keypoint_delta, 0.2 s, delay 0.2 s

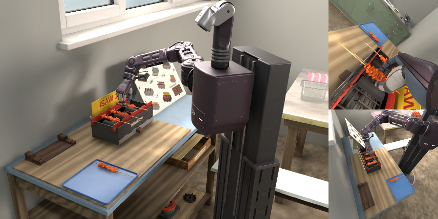R -173 685 1560, 0 100 1, -47 1 -88, 21, tips 13 22 104, 20 56 105, 6 56 105, -8 35 50, -18 34 45. Base. Camera 844, 1 41 91, 100 -2 0

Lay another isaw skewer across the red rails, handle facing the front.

R506514543495501488510501514t500505499i500497499m499498499r500500500l500500500
